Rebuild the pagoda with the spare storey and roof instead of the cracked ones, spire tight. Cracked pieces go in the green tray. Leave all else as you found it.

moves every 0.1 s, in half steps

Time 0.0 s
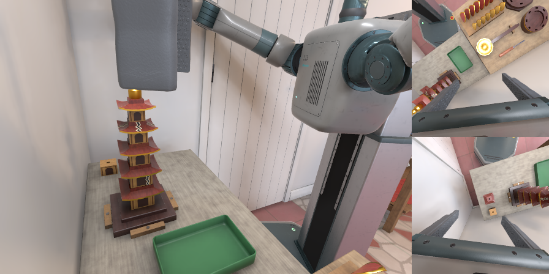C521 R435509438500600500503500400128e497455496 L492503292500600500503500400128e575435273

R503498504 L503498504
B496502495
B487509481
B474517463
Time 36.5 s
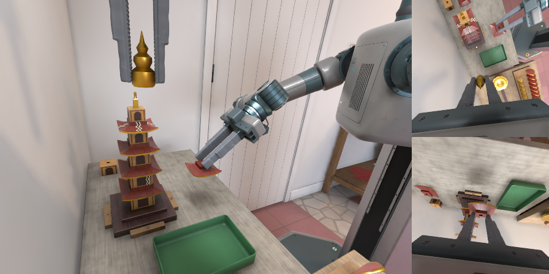C521 R499566371431564467544501410031e548548474 L480507315500600499597500523026e552443270

R507606503e539556512
R505584503
R504560502
R504534502
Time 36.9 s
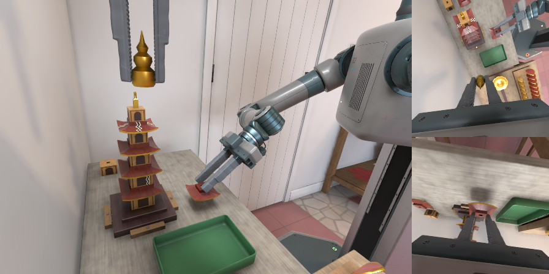C521 R500583371431564467543501410031e554556476 L480507315500600499597500523026e552443270

hold
hold
hold
R502514501
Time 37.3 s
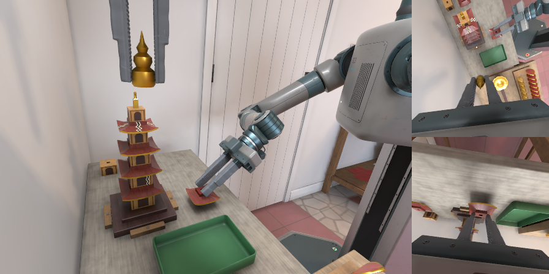C521 R500585371431564467544501410031e555557476 L480507315500600499597500523026e552443270

R502532501
R502540501
R504534502
R502520501
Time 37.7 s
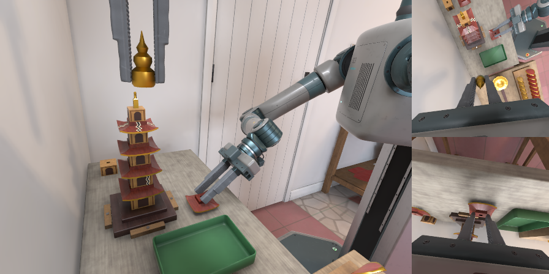C521 R500591371431564467543501410031e557560476 L480507315500600499597500523026e552443270

R502508501
hold
hold
R504498502500500500525
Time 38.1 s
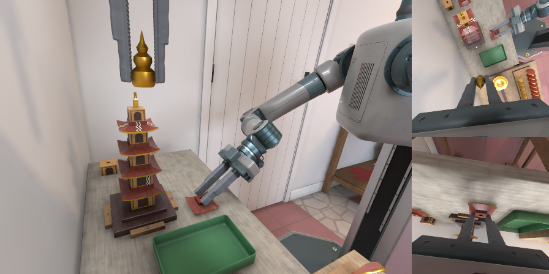C521 R500592371431564467543501410031e558561476 L480507315500600499597500523026e552443270

hold
hold
hold
R504494502
R513480506e491490505
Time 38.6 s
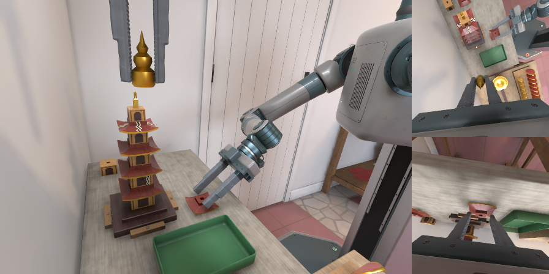C521 R500592371431564467543501410056e558561476 L480507315500600499597500523026e552443270

R521460512e489484510
R531432519500500500503e481474513
R532406522e475464510
R520386518e465450503
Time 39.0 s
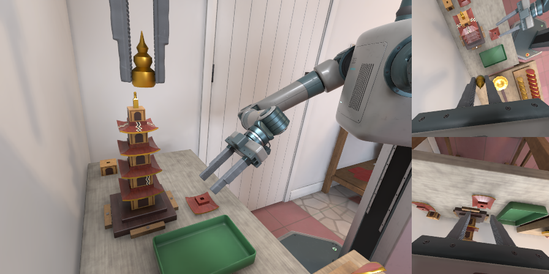C521 R505579374431564467544500410059e555557478 L480507315500600499597500523026e552443270

R498376513e459440498
R475376506e453430491
R459380502500498500500e453422486
R445384498e456422485
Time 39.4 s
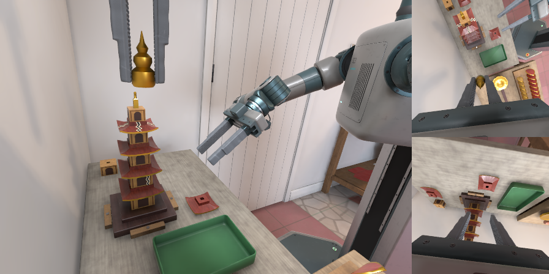C521 R500558375431564467544501410059e548546477 L480507315500600499597500523026e552443270

R438388495e459422483
R434394490e463424480
R430402489
R429410486
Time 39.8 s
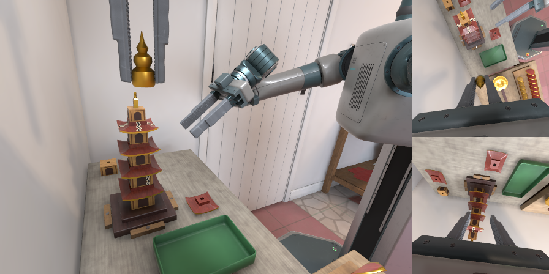C521 R488540373432565466545500410059e541532474 L480507315500600499597500523026e552443270

R427420485
R426434482
R428446479
R429462477
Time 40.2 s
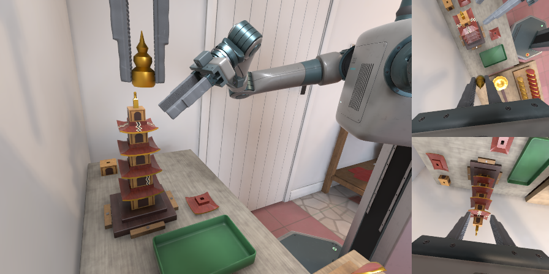C521 R474529370432565466545500410059e537522469 L480507315500600499597500523026e552443270

R433476474
R437492474
R443502475
R451506477
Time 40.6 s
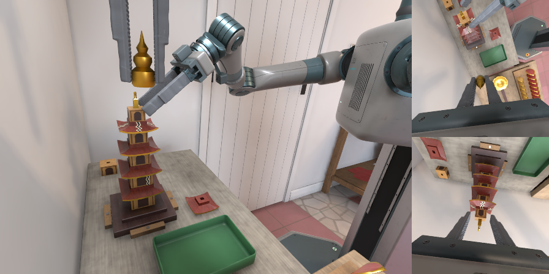C521 R463528365432565466545500410059e536517462 L480507315500600499597500523026e552443270

R463508480e500492478
R477504489
hold
hold
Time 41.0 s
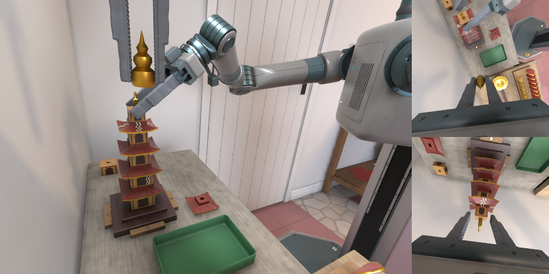C521 R458529363431564466544500410059e535516459 L480507315500600499597500523026e552443270

hold
R504498502500498500460
R504500502500498500460
R504498502500500500460
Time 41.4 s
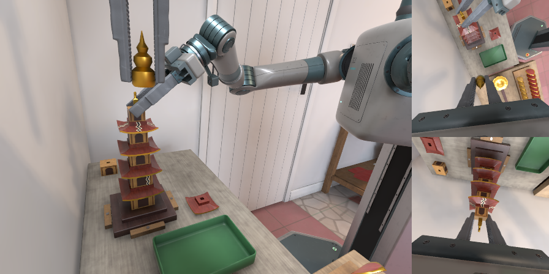C521 R458529363432564466545500411033e535516459 L480507315500600499597500523026e552443270

hold
hold
hold
R502476501
R502450501
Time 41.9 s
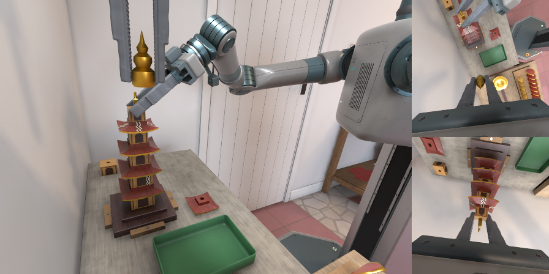C521 R458529363432564466545500411033e535516459 L480507315500600499597500523026e552443270

R502418501
R503400504
R504390511
R505390522
